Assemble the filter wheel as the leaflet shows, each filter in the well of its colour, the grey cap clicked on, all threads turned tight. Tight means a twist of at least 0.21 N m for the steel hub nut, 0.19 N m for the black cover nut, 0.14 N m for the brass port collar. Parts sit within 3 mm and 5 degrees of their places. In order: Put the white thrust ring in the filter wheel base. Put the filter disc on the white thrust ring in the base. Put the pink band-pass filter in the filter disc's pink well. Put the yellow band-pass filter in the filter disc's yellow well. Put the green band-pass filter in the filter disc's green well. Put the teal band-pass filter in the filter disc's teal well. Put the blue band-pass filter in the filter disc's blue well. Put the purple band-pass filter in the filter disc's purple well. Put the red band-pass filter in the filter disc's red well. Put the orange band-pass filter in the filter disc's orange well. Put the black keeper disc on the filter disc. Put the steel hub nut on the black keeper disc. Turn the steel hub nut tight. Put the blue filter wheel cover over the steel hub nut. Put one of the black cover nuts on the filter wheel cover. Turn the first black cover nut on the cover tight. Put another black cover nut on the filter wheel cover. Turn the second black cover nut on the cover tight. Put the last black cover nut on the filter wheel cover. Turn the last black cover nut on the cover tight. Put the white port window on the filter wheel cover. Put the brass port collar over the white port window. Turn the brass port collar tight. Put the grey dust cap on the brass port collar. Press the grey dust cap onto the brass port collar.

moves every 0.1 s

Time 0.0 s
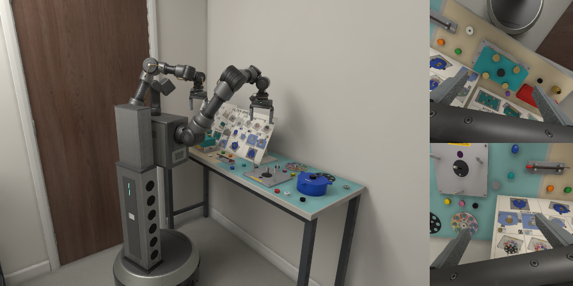C518 R567597644500600500418500558110e522533599 L474596711500600500418500558110e402525709

hold
R500499500 L500499500
R500496500e500496500 L500496500e500496500
R500492500e500492500 L500492500e500492500
R499487500e500487500 L499487500e500487501
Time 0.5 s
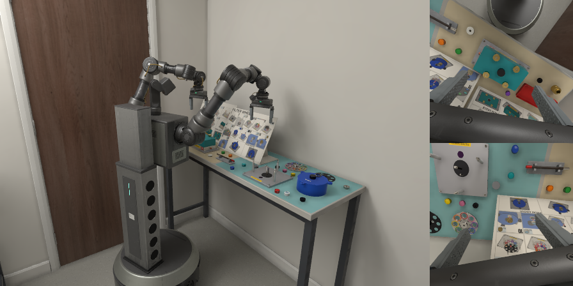C518 R567596644500600500418500558110e522531599 L475594711500600500418500558110e402524709

R499483500e500483500 L499483500e500483501
R499479500e500479500 L500479500e500479500
R500476500e500477501 L500476500e500477499
R500473500e498475503 L500473500e499476497
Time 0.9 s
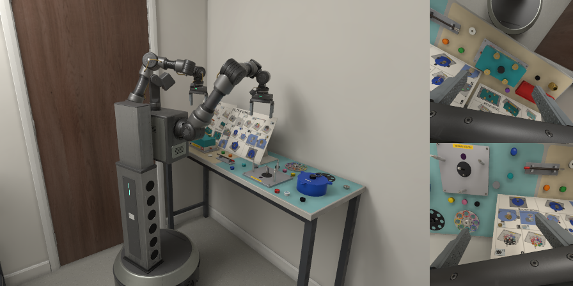C518 R567588644500600500418500558110e522524599 L474586711500600500418500558110e402517709

R500471500e497474504 L500472500e499476497
R500474500e499476502 L499475500e500477499
R500477500e501477500 L499477500e500477501
R500477500e500477500 L500477500e500477500
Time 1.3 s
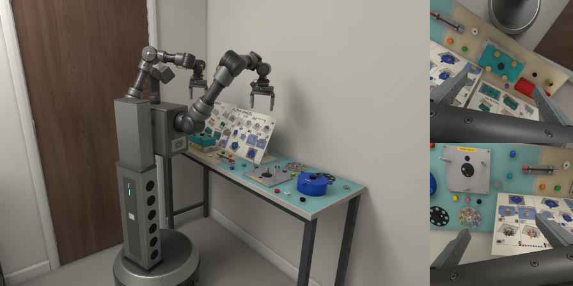C518 R567578644500600500418500558110e521514600 L474576710500600500418500558110e402507708

R500478500e500477499 L500477500e500477500
R499477500e500477500 L500477500e500477500
R499476500e500477500 L499476500e500477500
R499476500e500477500 L499477500e500477500
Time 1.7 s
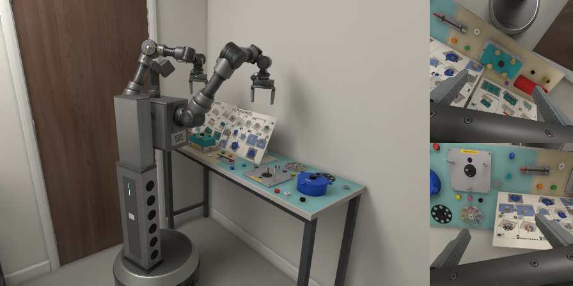C518 R567569644500600500418500558110e521505600 L474567710500600500418500558110e402498708

R500478500e501477499 L500478500e500477501
R500477500e500477500 L500477500e500476500
R500477500e500477500 L500477500e500477500
R500478500e500478500 L500478500e500477500
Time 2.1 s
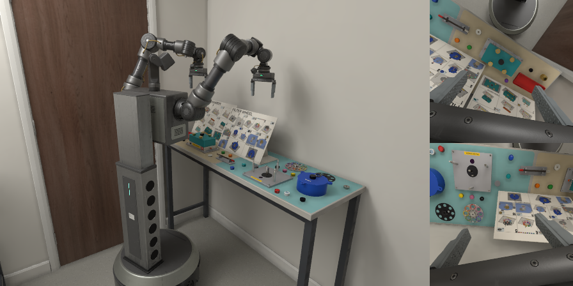C518 R567560644500600500418500558110e521496600 L474558710500600500418500558110e402489708

R499477500e500477500 L499477501e500477500
R500477500e500477500 L499477501e500477500
R500477500e500477500 L500477500e500477501
R500476500e500477500 L500476500e500477500
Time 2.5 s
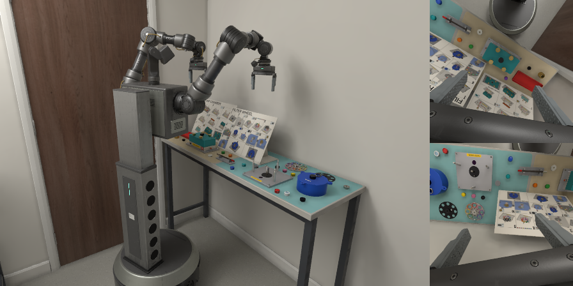C518 R567551644500600500418500558110e521487600 L474549711500600500418500558110e402480708

R500477500e500477500 L500477500e500477500
R500476500e500477500 L500477500e500477500
R499478500e501477499 L499478500e500477501
R499477500e500477499 L499477500e500477501
